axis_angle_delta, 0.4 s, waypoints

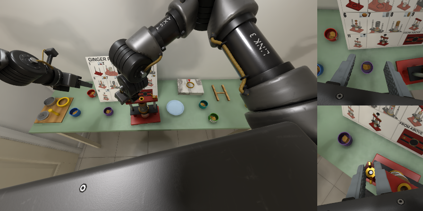R 452 71 221, 40 28 -87, 56 -83 -1, 17. L 529 256 278, 48 -22 -85, -42 -91 0, 53. Base. Camera 117 -14 649, 51 -11 -85, -21 -98 0

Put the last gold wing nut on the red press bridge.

right position: 0.0 -0.1 -0.4; rotation: 0.56 -0.80 -0.24 0.2; gripper: 3.0
left position: 0.0 0.0 0.0
base: 0.0 0.0 0.0
